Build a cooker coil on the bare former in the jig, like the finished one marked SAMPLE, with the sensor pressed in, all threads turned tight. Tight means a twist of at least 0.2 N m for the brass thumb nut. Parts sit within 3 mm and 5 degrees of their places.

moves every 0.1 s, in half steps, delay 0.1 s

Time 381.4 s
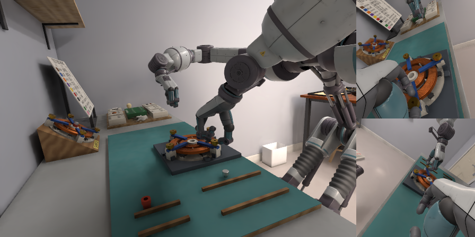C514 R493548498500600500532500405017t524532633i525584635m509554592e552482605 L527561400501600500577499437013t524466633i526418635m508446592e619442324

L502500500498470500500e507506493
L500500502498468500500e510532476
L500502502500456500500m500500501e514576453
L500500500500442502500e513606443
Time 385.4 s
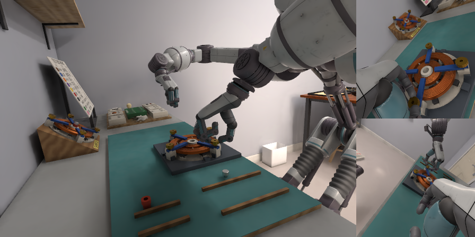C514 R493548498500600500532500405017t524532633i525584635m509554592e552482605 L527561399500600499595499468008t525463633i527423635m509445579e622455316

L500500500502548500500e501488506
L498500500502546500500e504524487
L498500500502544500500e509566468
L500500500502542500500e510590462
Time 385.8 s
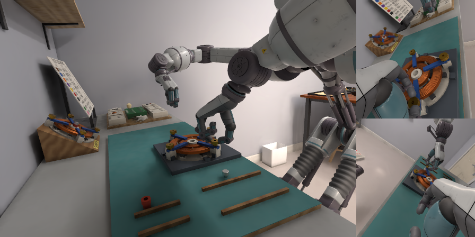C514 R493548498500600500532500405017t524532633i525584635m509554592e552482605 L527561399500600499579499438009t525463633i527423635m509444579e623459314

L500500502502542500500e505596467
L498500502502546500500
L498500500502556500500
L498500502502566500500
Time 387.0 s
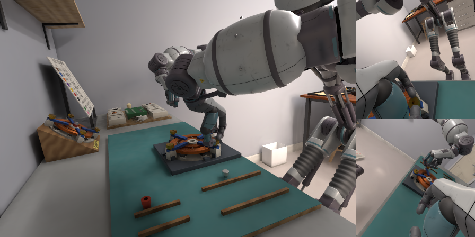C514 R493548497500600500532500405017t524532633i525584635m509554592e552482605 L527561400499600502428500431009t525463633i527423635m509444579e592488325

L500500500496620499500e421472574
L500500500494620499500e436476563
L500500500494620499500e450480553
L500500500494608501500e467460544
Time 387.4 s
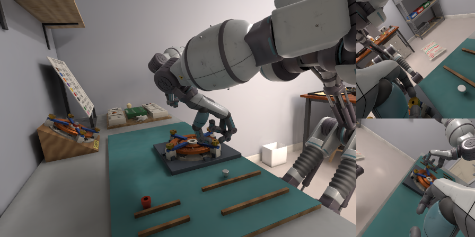C514 R493548498500600500532500405017t524532633i525584635m509554592e552482605 L527561400500600502400499509009t525463633i527423635m509444579e580483337

L500500500496584501500e481424542
L500500500496554501500e486424539
L500500500496524501500
L500500500496506501500
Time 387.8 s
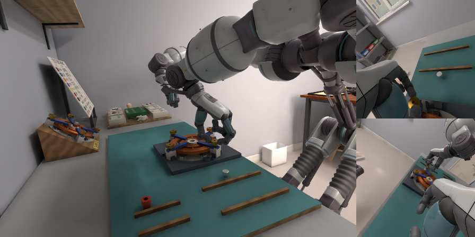C514 R493548498500600500532500405017t524532633i525584635m509554592e552482605 L528561400501600501419500558009t526463633i527423635m509444579e578472343

hold
hold
L498500500498494500500t500496498i500504498
L498498500498482500500t501500500i500501500
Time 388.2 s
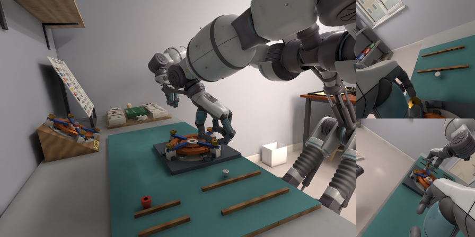C514 R493548497500600500532500405017t524532633i525584635m509554592e552482605 L528561400500600500419500559009t525463633i527423635m509444579e578472343

L498498500498460500500t501501500i500499500e503502495
L498498500500438500500
L498500500500412500500t500501500i500499500e516512477
L498502498500392500500t500502500i500499500e530514463
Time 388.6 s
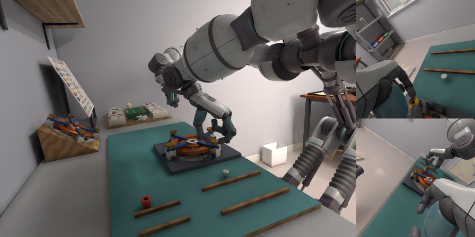C514 R493548498500600500532500405017t524532633i525584635m509554592e552482605 L527561400500600500404500528011t526464633i527421635m509444579e579474341

L498502498500384500500i500498500e544512450
L498500498502382500500e559510440
L498498498502380502500
L500500498502380502500m500500501e587502427
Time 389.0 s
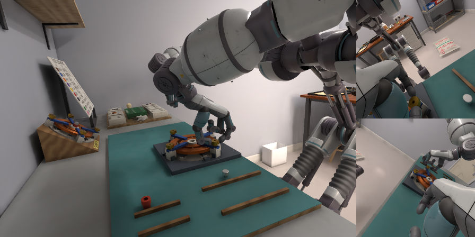C514 R493548497500600500532500405017t524532633i525584635m509554592e552482605 L527561400500600498414499448014t526466633i527419635m509444579e590475330

L500500498504380501500t499500500i499499500m500501506e596492429
L500498498504380501500m500500507e603484434
L501500496503384504500m500500507e602472444
L500498498503390504500m500500507e595454460
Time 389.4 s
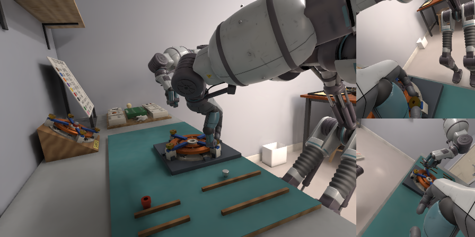C514 R493548497500600500532500405017t524532633i525584635m509554592e553482605 L526562400501600498484499401014t525466633i526418635m509445585e608471317

L502498500503404504500m500501506
L502500500503418504500e553428499
L500500500501428504500e529398528
L500498500501438504500m500500501
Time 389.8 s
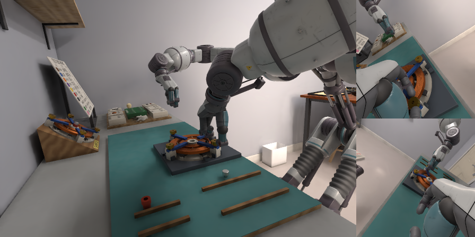C514 R493547497500600500532500405017t524532633i525584635m509554592e552482605 L526562400501600500548499412013t525466633i526418635m509446592e618455318

L502498500500452502500e500402551
L504498497500464502500e501442532
L504500497498468502500e504474513
L502502498498470500500e503490506
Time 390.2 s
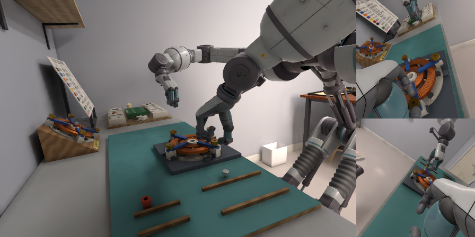C514 R493548498500600500532500405017t524532633i525584635m509554592e552482605 L527561400501600500574500433014t525466633i526418635m509446592e619442324

L500500500498470500500e503492504
L500500502500470500500e507508493
L500500502500468500500e512534474
L502502500498456500500e514580451
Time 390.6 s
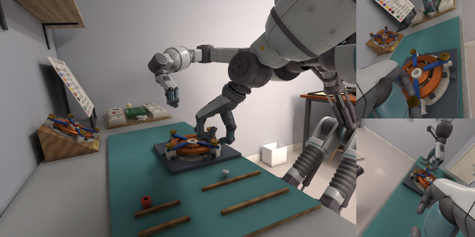C514 R493548498500600500533500405017t524532633i525584635m509554592e552482605 L527561400501600500587499450014t525466633i526418635m509446592e620445322

L500500498498440502500e513608441
L499500496500430502500e498612454
L500498498500422502500
L502500500498414500500m500500501
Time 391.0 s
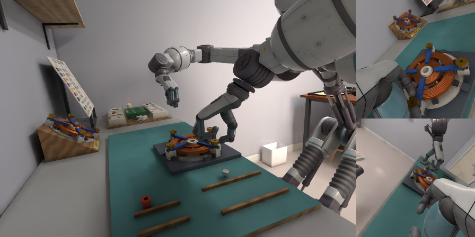C514 R493547497500600500532500405017t524532633i525584635m509554592e552482605 L527561399501600501600499492014t525466633i526418635m509445592e620464314

L501500504496406501500e418496542
L503502504496396499500e395482566
L502502502496386499500e384482580
L502502502496382499500e385492586
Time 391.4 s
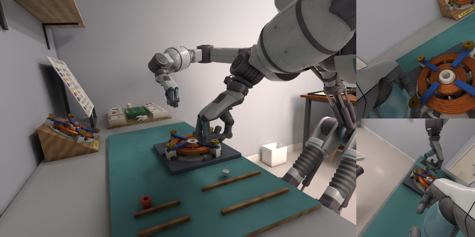C514 R493547498500600500532500405017t524532633i525584635m509554592e552482605 L527561399500600502581499559014t525466633i526418635m509446593e602462324

L503502504495380497500e393496587
L503502504497380496500e407494586
L501500504497384496500
L501500504497406494500e446506554
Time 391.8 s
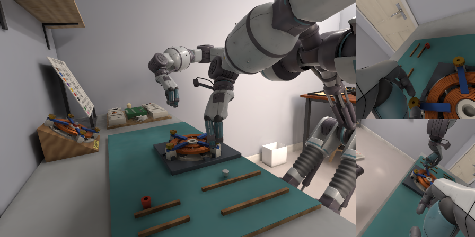C514 R493548498500600500533500405017t524532633i525584635m509554592e552482605 L527561399498600501508499600014t525466633i526418635m509446593e585463339

L503502504497430494500e464478551
L502500502497462496500
L502498502499486496500e493484517
hold
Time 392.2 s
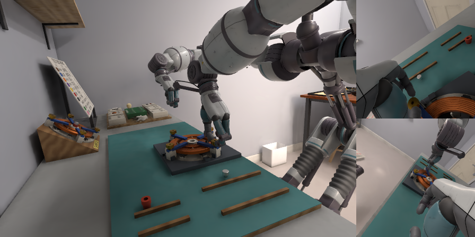C514 R493548498500600500533500405017t524532633i525584635m509554592e552482605 L527561400499600499466500594014t525466633i526418635m509446593e580460346

L500500500
Lt500498500i500502500
Lt499495500i500505500
L500500502500502500500
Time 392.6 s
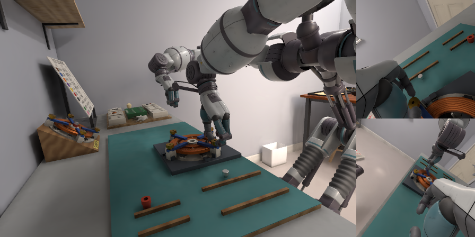C514 R493548497500600500532500405017t524532633i525584635m509554592e552482605 L528561400500600500466500594012t525465633i526419635m509446593e580460346

L500500502500506500500t500501500i501505500
L502500500500514500500t500500499i500502499m500500499
L502502498500534500500t501496498i501505497m500500497
L500502500500558500500t501491497i502508496m500501496e521486482
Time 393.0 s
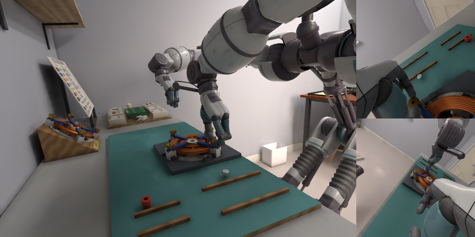C514 R493548497500600500533500405017t524532633i525584635m509554592e552482605 L528561400500600500473500596010t524465633i526422636m509446593e581459345

L500500498500584500500m500500496e539478467
L502500498502606502500t500491497i501509497m500500496e561478449
L502500498502618502500m500500496
L502500498502620500500t500491497m500500496e594498419
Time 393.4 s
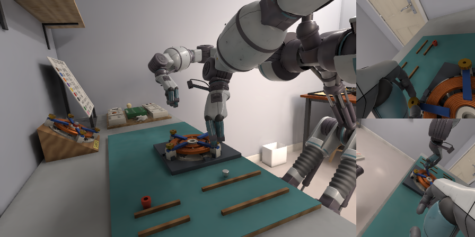C514 R493548498500600500532500405017t524532633i525584635m509554592e552482605 L527561400500600500537500593008t525463633i526422635m509446587e592455336

L500502498502620500500m500500496e606504416
L500502500502620502500e614512416
L502502500504610501500m500500496
L502502498504600501500e592520442
